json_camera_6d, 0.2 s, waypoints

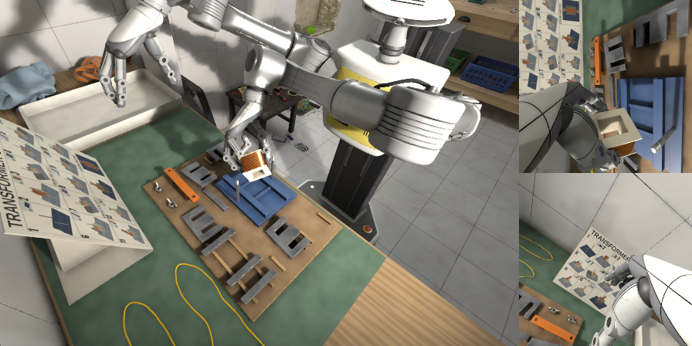R -234 -176 526, -3 67 74, -75 48 -46, 104, tips 9 -10 133, 25 112 135, 7 113 135, -11 113 131. L -16 -30 656, 36 90 22, 93 -35 -12, 57, tips 13 -14 134, 26 -87 136, 7 -88 135, -11 -47 60. Base. Camera 602, 3 -67 -74
{"right": {"position": [-0.234, -0.176, 0.526], "rotation": [0.663, 0.564, -0.491, -0.748, 0.478, -0.461], "gripper": 0.104, "thumb": [0.009, -0.010, 0.133], "index": [0.025, 0.112, 0.135], "middle": [0.007, 0.113, 0.135], "ring": [-0.011, 0.113, 0.131]}, "left": {"position": [-0.016, -0.030, 0.656], "rotation": [0.029, -0.252, 0.967, 0.931, -0.346, -0.118], "gripper": 0.057, "thumb": [0.013, -0.014, 0.134], "index": [0.026, -0.087, 0.136], "middle": [0.007, -0.088, 0.135], "ring": [-0.011, -0.047, 0.060]}, "base": [0.000, 0.000, 0.000]}

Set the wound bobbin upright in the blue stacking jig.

{"right": {"position": [-0.234, -0.176, 0.526], "rotation": [0.664, 0.564, -0.491, -0.748, 0.477, -0.462], "gripper": 0.104, "thumb": [0.009, -0.010, 0.133], "index": [0.025, 0.112, 0.135], "middle": [0.007, 0.113, 0.135], "ring": [-0.011, 0.113, 0.131]}, "left": {"position": [-0.016, -0.033, 0.656], "rotation": [-0.081, -0.127, 0.989, 0.916, -0.402, 0.023], "gripper": 0.042, "thumb": [0.013, -0.040, 0.129], "index": [0.024, -0.073, 0.134], "middle": [0.007, -0.074, 0.132], "ring": [-0.011, -0.047, 0.060]}, "base": [0.000, 0.000, 0.000]}
